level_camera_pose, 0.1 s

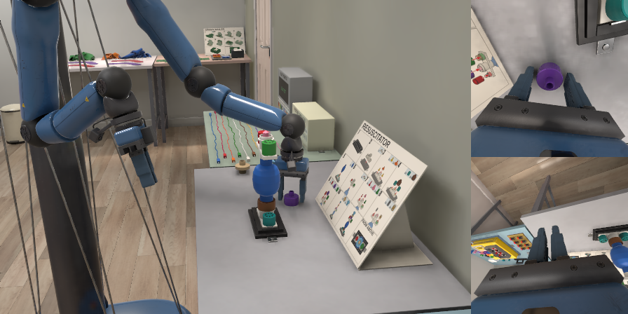R -205 391 985, 28 94 -18, 8 17 98, 12. L 155 600 1343, 0 100 0, -95 0 30, 57. Base. Camera 623, -1 33 94, 100 3 0
R449598496528594482508517598012 L539650586500600500405500530057 B500500500

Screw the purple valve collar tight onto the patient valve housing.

L539650586500600500405500530017
